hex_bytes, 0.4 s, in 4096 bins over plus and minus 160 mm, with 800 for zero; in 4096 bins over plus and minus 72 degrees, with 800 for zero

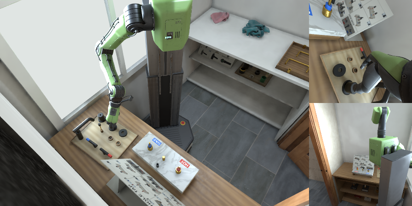R -279 1044 670, -23 96 17, -17 14 -98, 36, tips 15 12 124, 15 82 125, 7 43 74, -10 40 66. Camera 1160, -3 79 62, 100 3 0

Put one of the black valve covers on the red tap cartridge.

69C75A94F896806918A0C800800800800800800800800800800800800
